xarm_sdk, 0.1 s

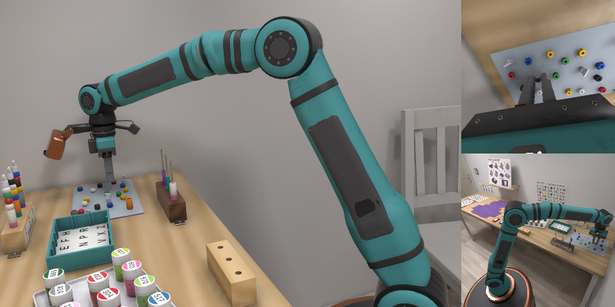R 413 -718 46, 0 0 -100, 32 95 0, 14. Base. Camera 796 363 379, -58 -77 -25, -79 62 -6
arm.set_servo_cartesian([412.8, -717.7, 46.2, -179.9, -0.1, 161.4])
arm.set_gripper_position(111)
base.move(0.0, 0.0, 0.0)

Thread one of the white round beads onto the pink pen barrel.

arm.set_servo_cartesian([406.4, -672.2, 79.8, -179.9, -0.1, 161.4])
arm.set_gripper_position(0)
base.move(0.1, 0.0, 0.0)
